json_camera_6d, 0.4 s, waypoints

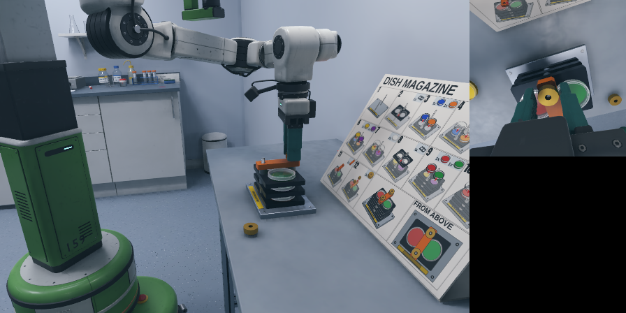R 128 -10 715, 4 95 32, 3 31 -95, 35. Base. Camera 333, -4 -95 -31
{"arm": {"position": [0.128, -0.010, 0.715], "rotation": [0.999, -0.047, 0.013, 0.027, 0.315, -0.949], "gripper": 0.035}, "base": [0.000, 0.000, 0.000]}

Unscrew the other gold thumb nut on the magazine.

{"arm": {"position": [0.128, -0.009, 0.715], "rotation": [0.611, 0.226, -0.758, -0.790, 0.225, -0.570], "gripper": 0.035}, "base": [0.000, 0.000, 0.000]}
